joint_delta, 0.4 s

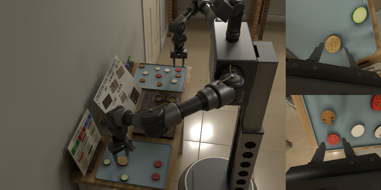R joints 93 76 -123 129 -65 -17 -132, 309 -449 46, 0 0 -100, 100 0 0, 47. L joints 89 39 -113 80 -66 3 84, 570 361 46, 1 0 -100, 75 66 1, 55. Torso joints 855. Base. Camera 275 1379 1346, 12 -75 -65, -99 -12 -5

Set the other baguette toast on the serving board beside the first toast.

R500501500500500500499500 L473493499481519489496500 B500500500
